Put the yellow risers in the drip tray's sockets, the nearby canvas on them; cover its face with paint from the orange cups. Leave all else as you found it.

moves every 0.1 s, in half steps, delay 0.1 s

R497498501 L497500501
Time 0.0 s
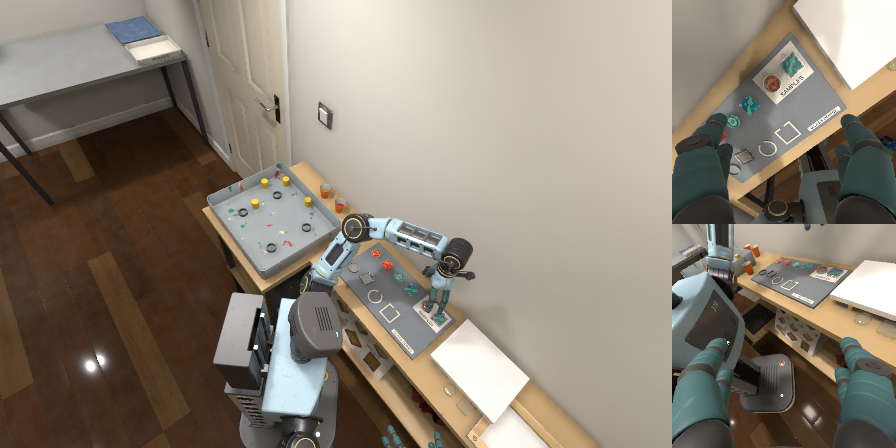C553 R569753273492555583597525493112t519434631i519566631m481566631r481434631e528780206 L598747374500600500493500400112t519566631i519434631m481434631r481566631e536718412

R499496502 L497496501
R499486502e502486501 L499486502e501488498
R499472502e502472501 L499470502e503472499
R497454501e500456500 L499454502e503456499
R496440502e503444502 L496440502e502446497
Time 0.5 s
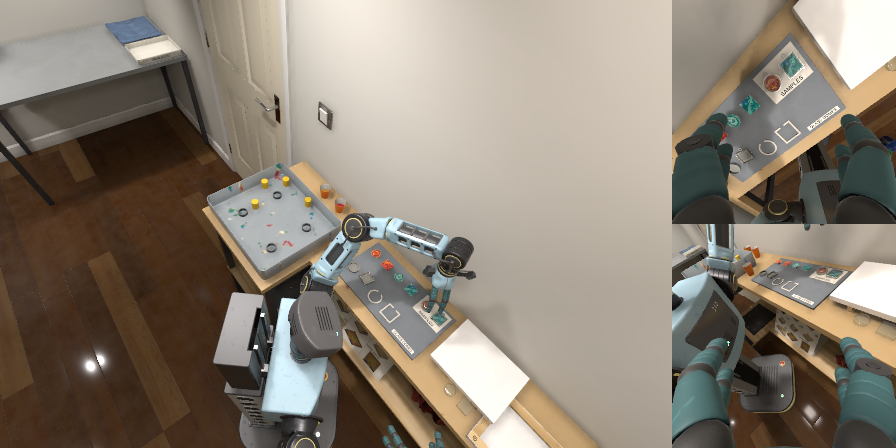C553 R569751273492555583597525493112t519434631i519566631m481566631r481434631e528778206 L598745374500600500493500400112t519566631i519434631m481434631r481566631e536716412

R496432502e508440503 L496434502e503442495
R497432501e508440503 L497432501e502442494
R499436502e505442503 L497436501e503442495
R499440502e503442502 L499440502e502444497
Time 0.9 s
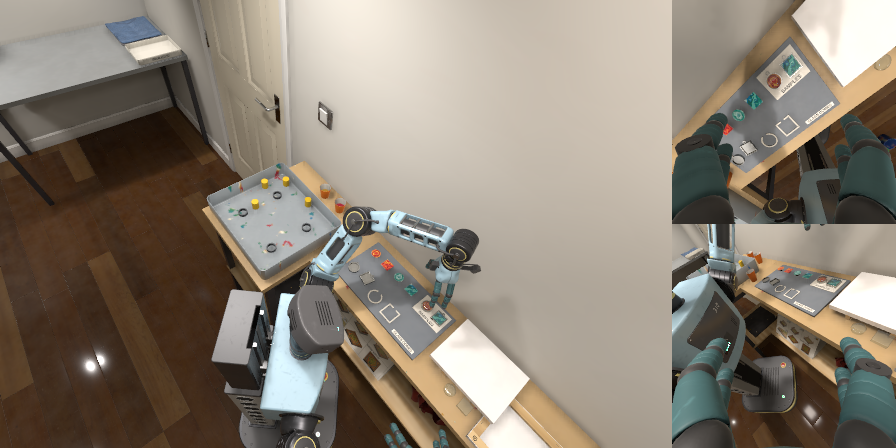C553 R569741273492555583597525493112t519434631i519566631m481566631r481434631e529769207 L598735374500600500493500400112t519566631i519434631m481434631r481566631e536708411

R499444502e500444500 L499444502e503444499
R497442501e502444501 L499442502e503444499
R497442501e500444500 L497442501e503442499
R497440501e502442501 L497442501e501442498
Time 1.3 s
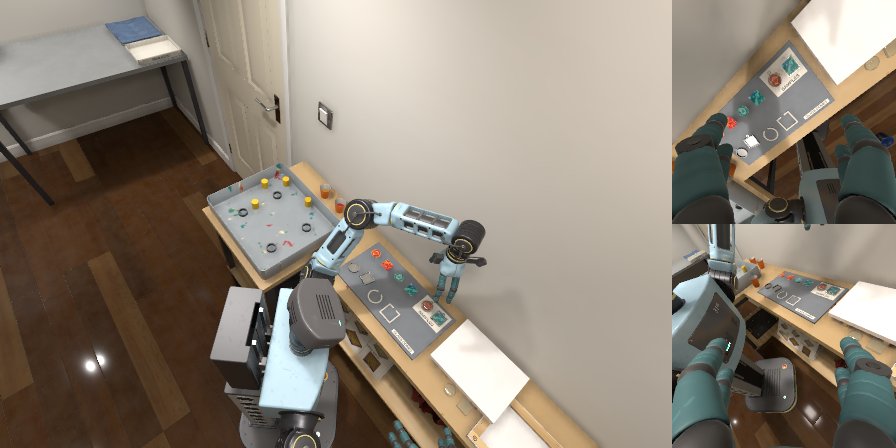C553 R569732273492555583597525493112t519434631i519566631m481566631r481434631e529760207 L598726374500600500493500400112t519566631i519434631m481434631r481566631e536699411

R497442501e502442501 L497442501e501442498
R497442501e500442500 L497442501e501442498
R499442502e500442500 L497442501e503442499
R499448502e497444498 L499448502e501444503
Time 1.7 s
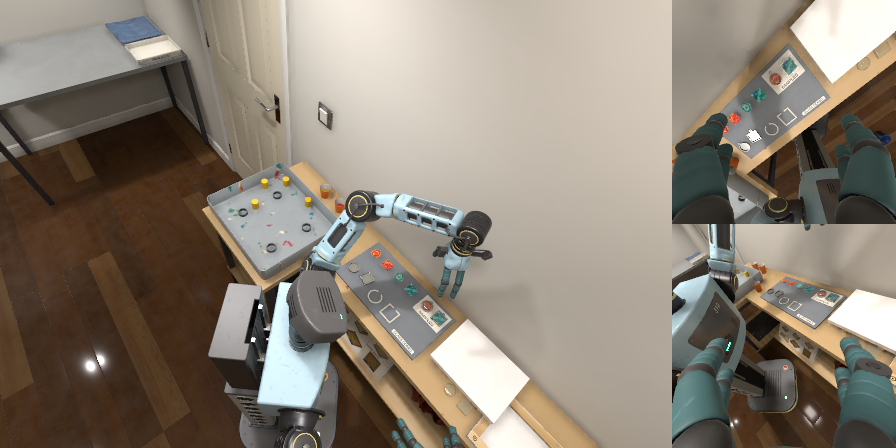C553 R569723273492555583597525493112t519434631i519566631m481566631r481434631e529751207 L598717374500600500493500400112t519566631i519434631m481434631r481566631e536689411

R499458502e492450497 L498458503e501448506
R497474501 L498474503e499464504
hold
hold
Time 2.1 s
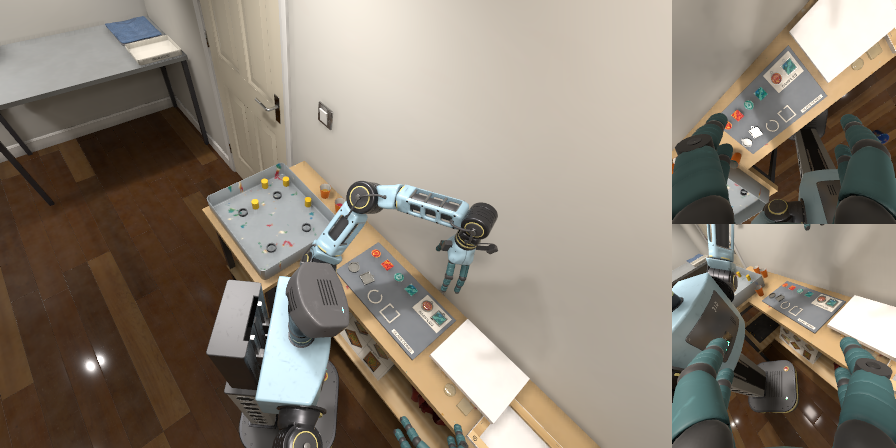C553 R569716273492555583597525493112t519434631i519566631m481566631r481434631e528743206 L598710374500600500493500400112t519566631i519434631m481434631r481566631e536681412

hold
hold
L497498501 B499500501
B492498505
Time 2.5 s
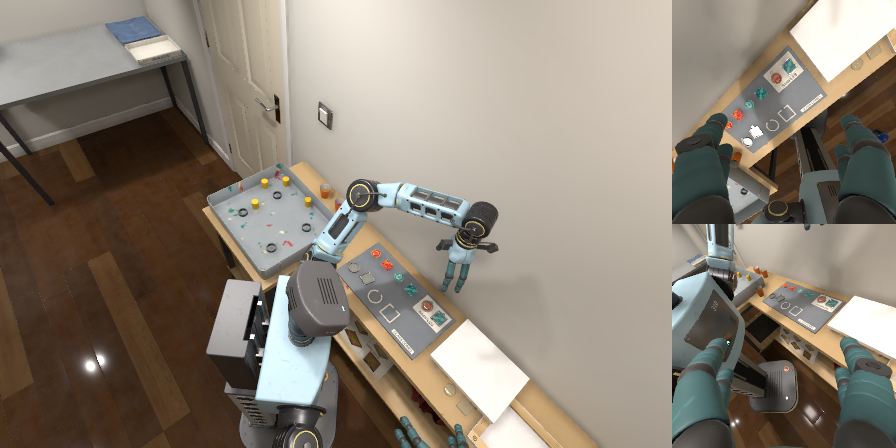C553 R569715273492555583597525493112t519434631i519566631m481566631r481434631e527742206 L598710374500600500493500400112t519566631i519434631m481434631r481566631e536680412

B482495512
B472492519
B463489525
B454486531
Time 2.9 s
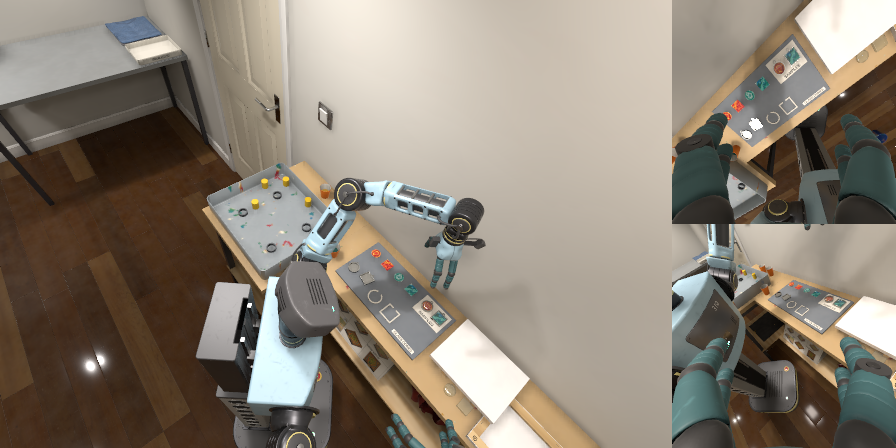C553 R563715275489555583597525497112t519434631i519566631m481566631r481434631e524742206 L587710377500600500497500400112t519566631i519434631m481434631r481566631e526680413

R497498501 B448484536
B443482540
B439480542
B436479544
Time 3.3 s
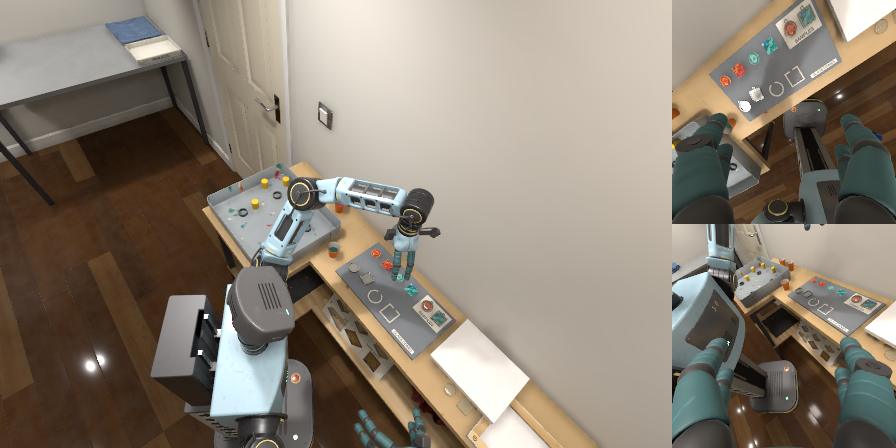C553 R547715278481555581597525506112t519434631i519566631m481566631r481434631e515742205 L561710382500600500507500400112t519566631i519434631m481434631r481566631e495680411

B435480544
B437480544
B440481541
B445483538
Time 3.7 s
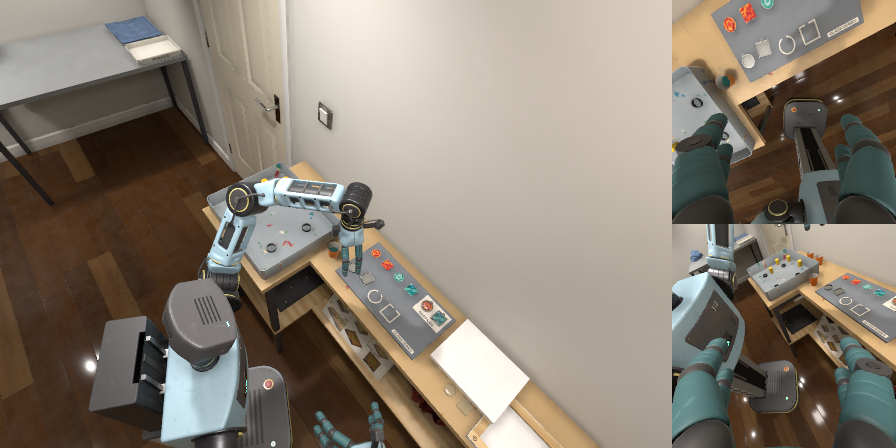C553 R524715279470555578595525519112t519434631i519566631m481566631r481434631e503742203 L525709384500600500520500402112t519566631i519434631m481434631r481566631e456680404

B451485534
B458487529
B466490523
B476493517
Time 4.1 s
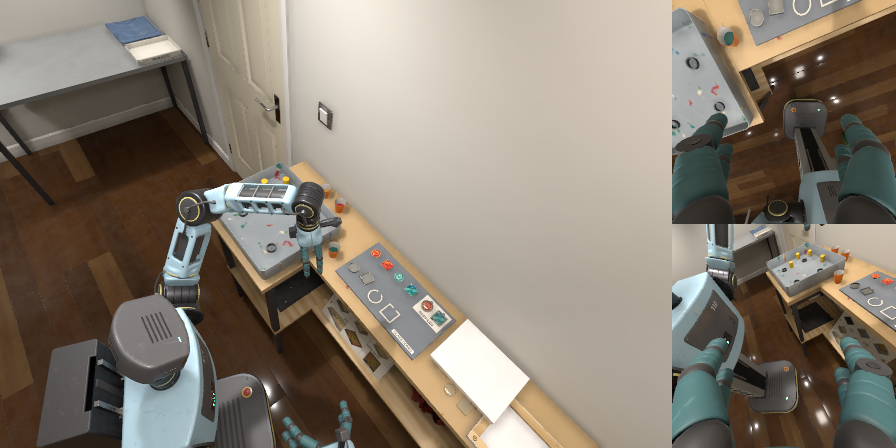C553 R506715277462555574592525529112t519434631i519566631m481566631r481434631e494742200 L494709382500600500531500405112t519566631i519434631m481434631r481566631e426680395

B486496510
B495500504
B499507503
B499516506
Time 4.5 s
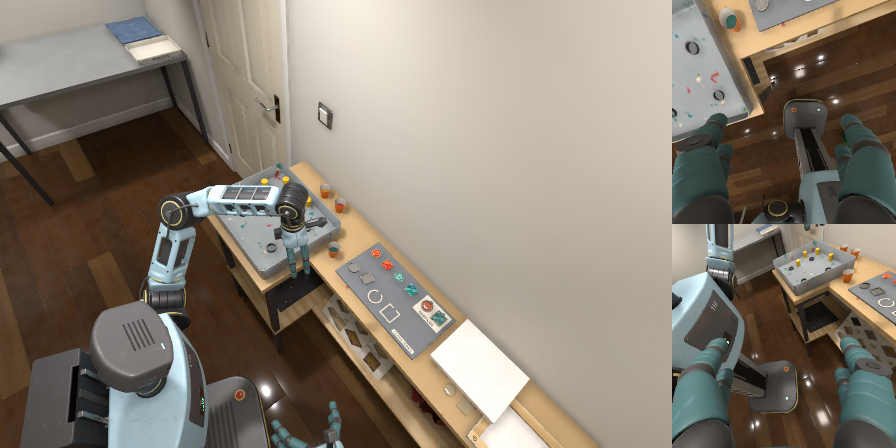C553 R502715277460555574592525532112t519434631i519566631m481566631r481434631e491742199 L488709381500600500533500406112t519566631i519434631m481434631r481566631e417680391

B497525510
B495534514
B493542518
B491549521
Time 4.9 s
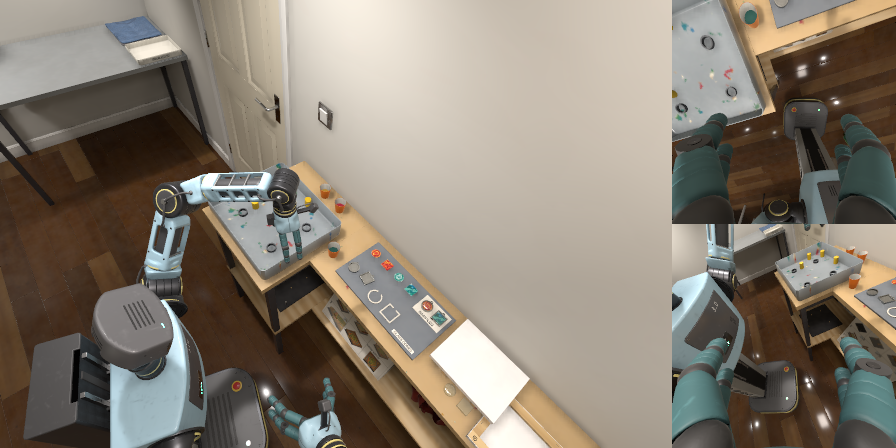C553 R497715291457555572590525535112t519434631i519566631m481566631r481434631e489742211 L479709395500600500537500407112t519566631i519434631m481434631r481566631e409680401

B490554524
B490559526
B489564528
B488567529
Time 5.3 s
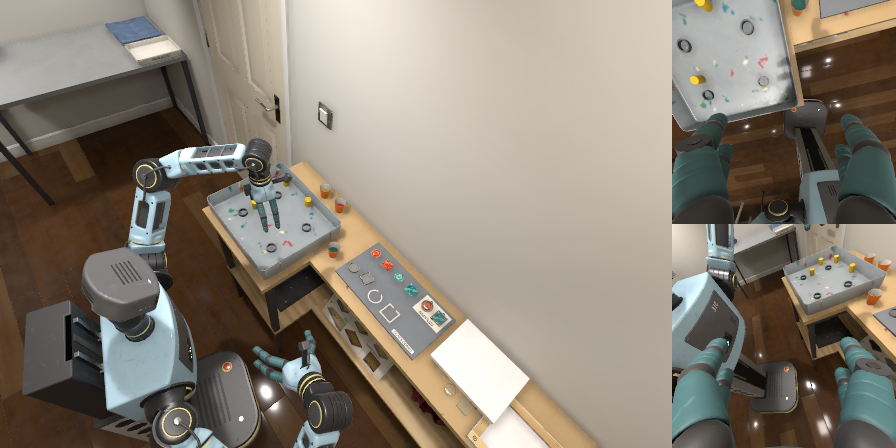C553 R486715315453555569588525541112t519434631i519566631m481566631r481434631e482742237 L462709418500600500542500409112t519566631i519434631m481434631r481566631e390680421

B488568530
B488568530
B488568530
B489566529
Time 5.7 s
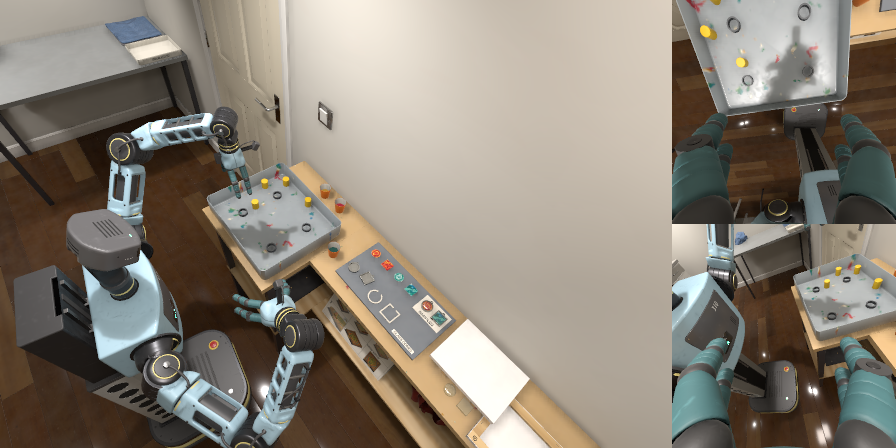C553 R466715353446555564583525549112t519434631i519566631m481566631r481434631e472742270 L432709453500600500551500414112t519566631i519434631m481434631r481566631e363680445

B490562527
B490557525
B491552522
B492545520
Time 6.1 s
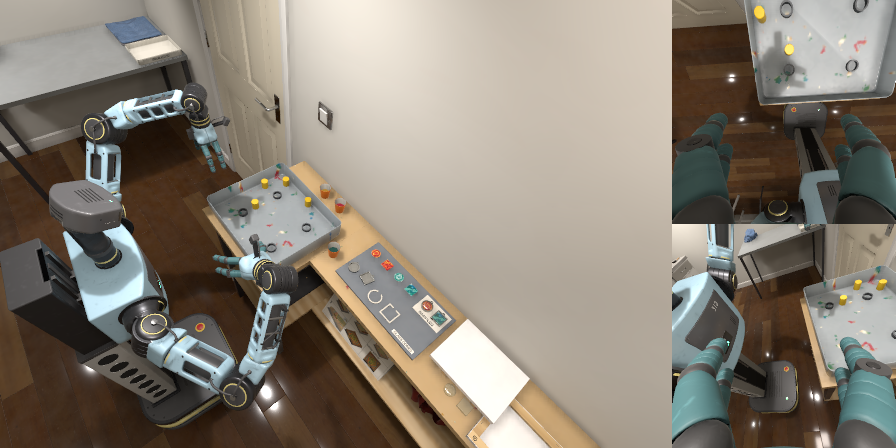C553 R450715379442555560580525555112t519434631i519566631m481566631r481434631e460742300 L408710476500600500557500418112t519566631i519434631m481434631r481566631e337680466

B494537516
B496529513
B497521509
B498511505
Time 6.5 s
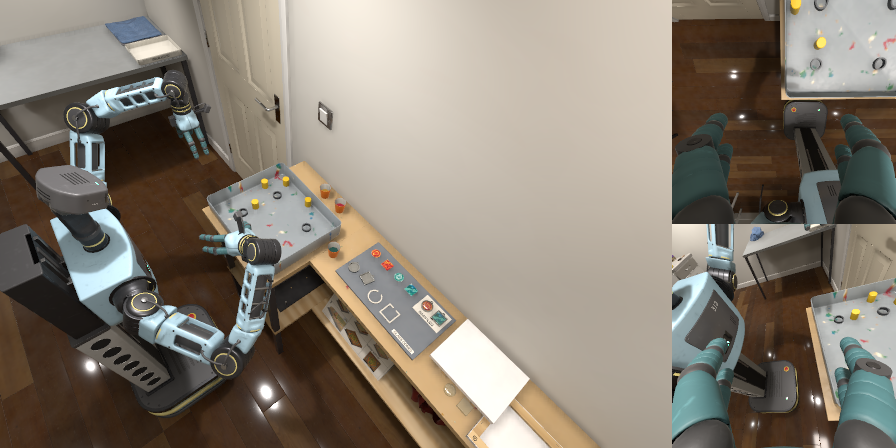C553 R436715397438555557577525559112t519434631i519566631m481566631r481434631e451742318 L389710492500600500562500421112t519566631i519434631m481434631r481566631e320680477

hold
hold
hold
hold
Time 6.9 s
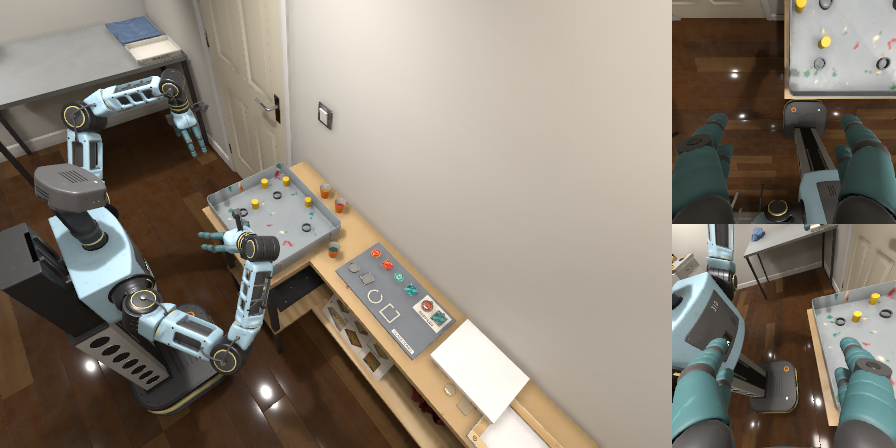C553 R435715398438555556576525560112t519434631i519566631m481566631r481434631e449742321 L388709492500600500562500422112t519566631i519434631m481434631r481566631e317680479

hold
hold
hold
hold
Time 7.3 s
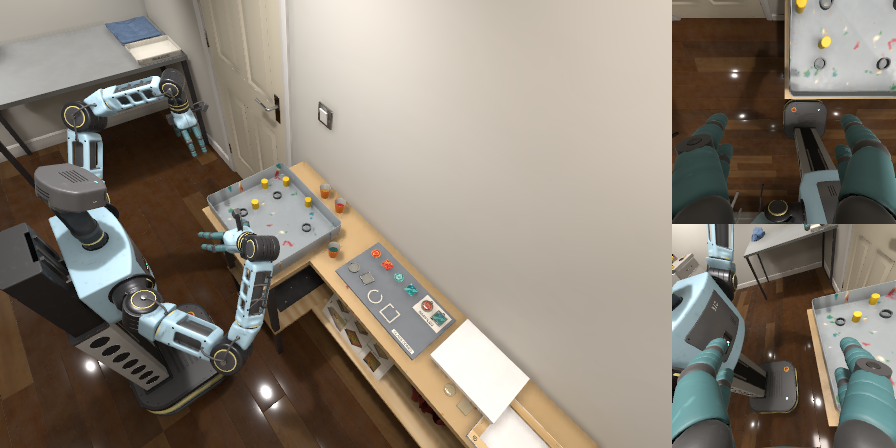C553 R435715398438555556576525560112t519434631i519566631m481566631r481434631e450742321 L388709492500600500562500422112t519566631i519434631m481434631r481566631e317680479

hold
L498502499500502500500
L501508496497506501500
L507518490493512500500
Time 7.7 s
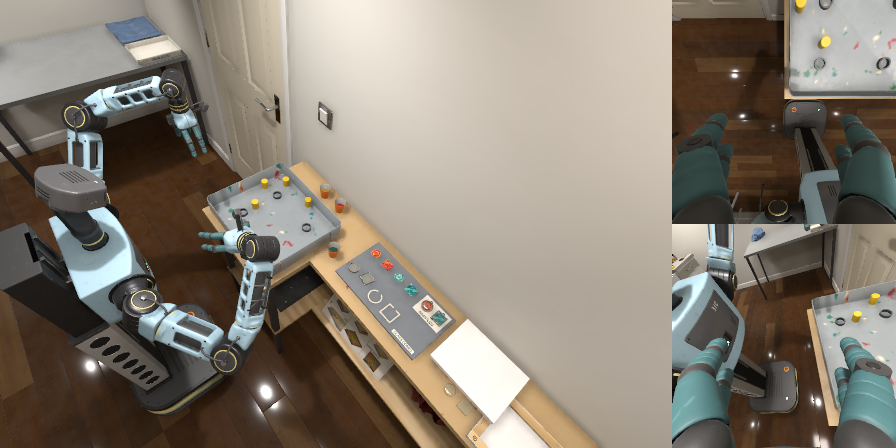C553 R435715398438555556576525560112t519434631i519566631m481566631r481434631e450742321 L388710492500600500562500421112t519566631i519434631m481434631r481566631e317680479

L514528483488520500500e513518520
L520540477486528500500e518528531
L524550470481538497500e520536539
L527560463476544496500e523544546
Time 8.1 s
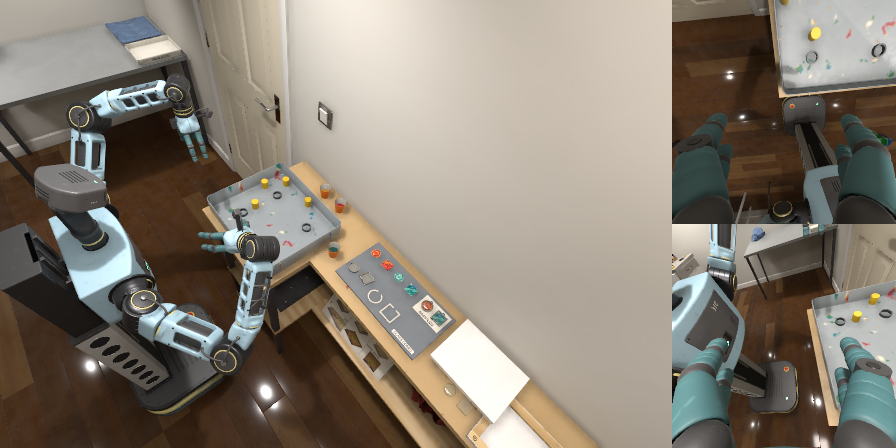C553 R435715398438555556576525560112t519434631i519566631m481566631r481434631e450742321 L391714489499600494552496415112t519566631i519434631m481434631r481566631e318682481

L527566455471552493500e522554550
L526570450466556490500e524564554
L525570444462562485500e520576556
L520570441457564479500e517588559
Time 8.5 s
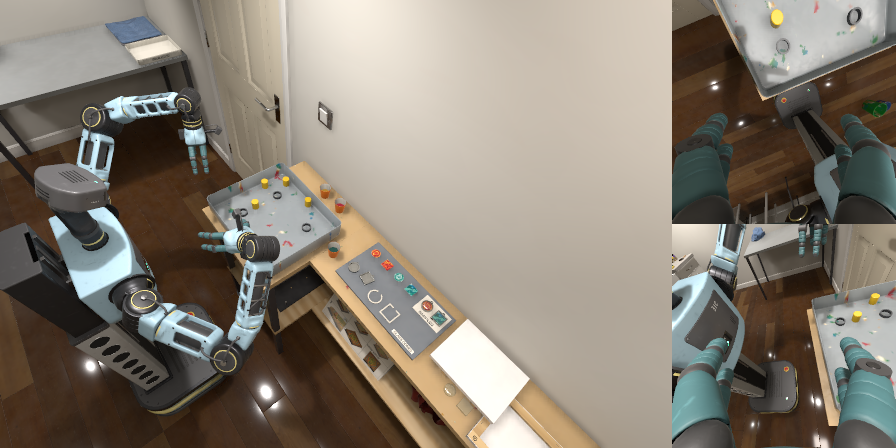C553 R435715398438555556576525560112t519434631i519566631m481566631r481434631e449742321 L395725482499598479526480406112t519566631i519434631m481434631r481566631e322690489

L512566441454566472500e511598560
L504560443451564465500e502608559
L498550448451560458500e493616555
L491542456451556451500e483622548
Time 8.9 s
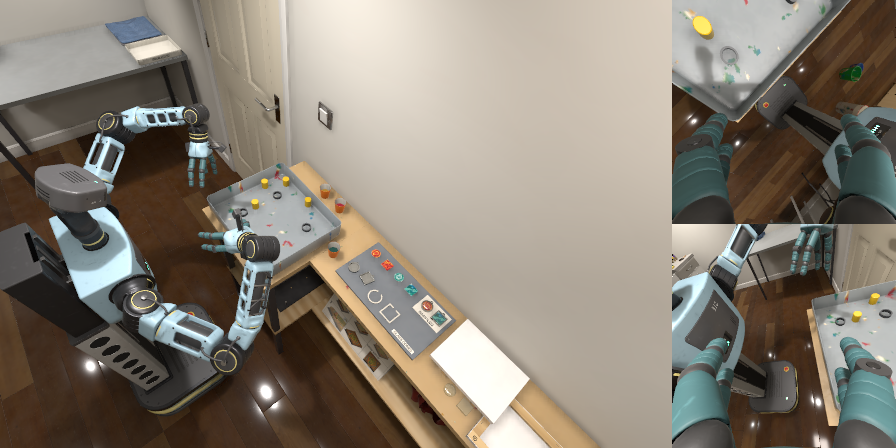C553 R435715398438555556576525560112t519434631i519566631m481566631r481434631e450742321 L398734473500591459493459409112t519566631i519434631m481434631r481566631e324704498

L484534466454552443500e469622540
L475528479457546438500e456622531
L469524492462538434500e442622522
Re501502503 L463520505468530431500e430616512
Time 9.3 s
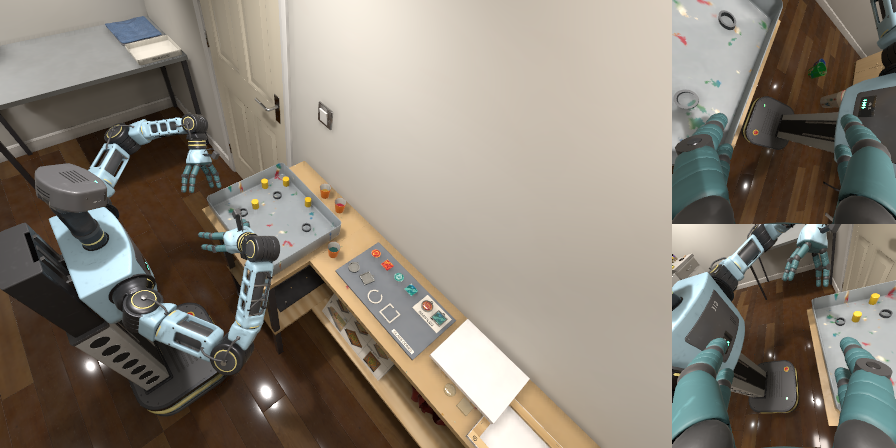C553 R435715398438555556576525560112t519434631i519566631m481566631r481434631e450742321 L396740466510575434450446432112t519566631i519434631m481434631r481566631e320723505

L457518518478522428500e418604501
L452518526487516429500e410592491
L449518531497510431500e406574484
L449516534505502438500e401560476
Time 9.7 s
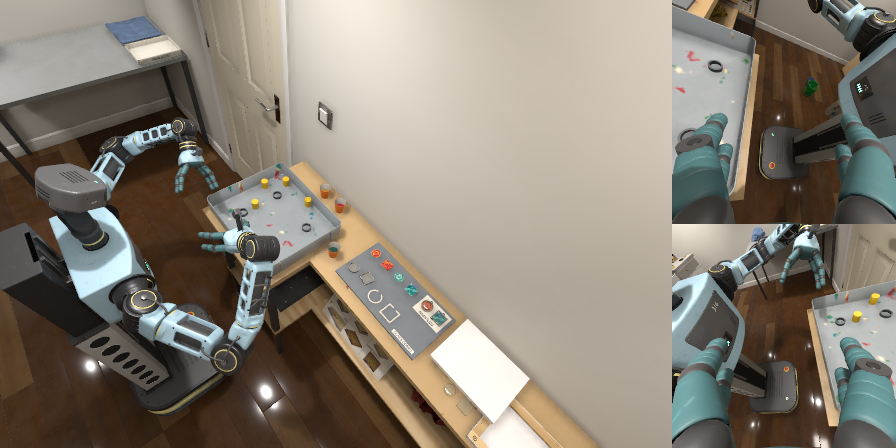C553 R435715398438555556576525560112t519434631i519566631m481566631r481434631e450743321 L390743469527559424424464446112t519566631i519434631m481434631r481566631e307740506

L454514534511494447500e406544472
L463510535512486460500e419532471
L474506540509478472500e428522472
L482502546502468482500e439518472
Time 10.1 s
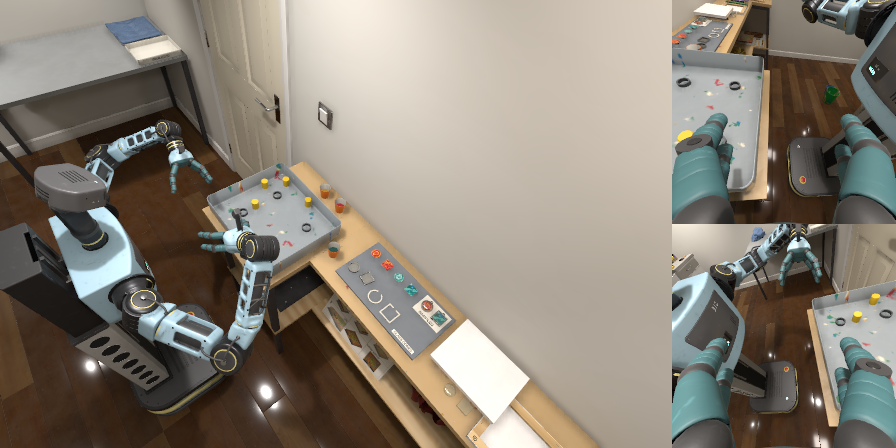C553 R435715398438555556576525560112t519434631i519566631m481566631r481434631e450742321 L384745475546552428420489441112t519566631i519434631m481434631r481566631e292748502

L486498551498462489500e442516472
L487496553497458493500e447508472
L487494553498458496500e453504474
L486492551499460497500e454498475
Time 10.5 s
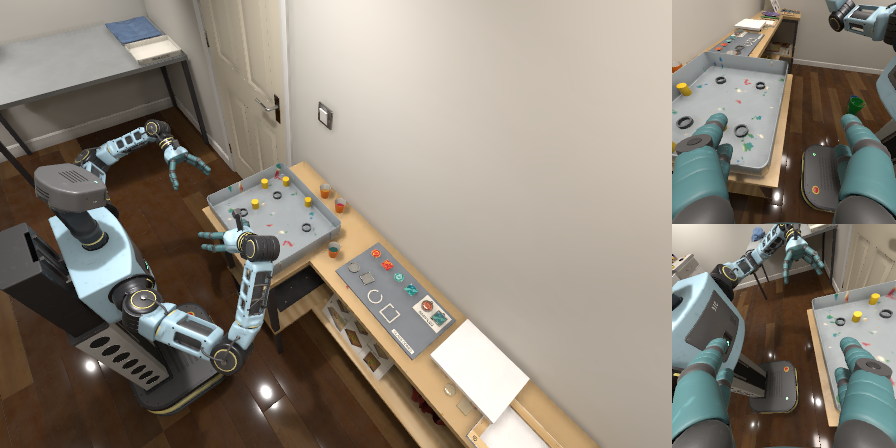C553 R435715398438555556576525560112t519434631i519566631m481566631r481434631e450743321 L382745483563548439433494426112t519566631i519434631m481434631r481566631e282750497

L488490547499462497500e458490477
L489490543501464498500e459482478
L489488538503468499500e464478481
L490488534504472501500e472480484
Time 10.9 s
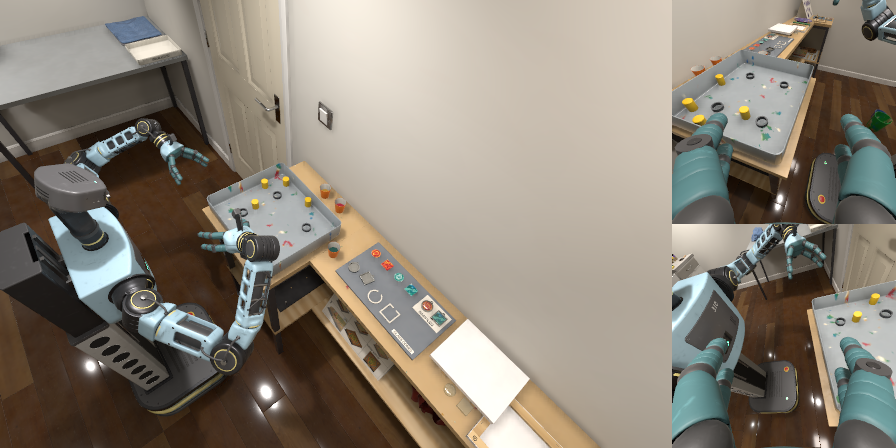C553 R435715398438555556576525560112t519434631i519566631m481566631r481434631e450743321 L381743491575547453449494414112t519566631i519434631m481434631r481566631e275750494

L493486529504476501500e473478487
L496486524504478501500e476476489
L497488519504480501500e482476491
L499488516506484499500e484480492
